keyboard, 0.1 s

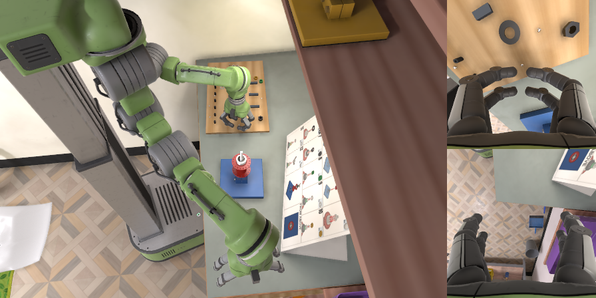R 20 800 165, 0 100 0, 98 0 20, 126, tips 18 -74 147, 18 74 147, -18 74 147, -18 -74 147. L 4 1023 753, 0 100 0, 91 0 -42, 13, tips 19 14 131, 18 -15 131, -18 -14 130, -18 14 131. Base. Camera 1062, -4 85 53, 100 5 0

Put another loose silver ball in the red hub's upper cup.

L> f9 s1
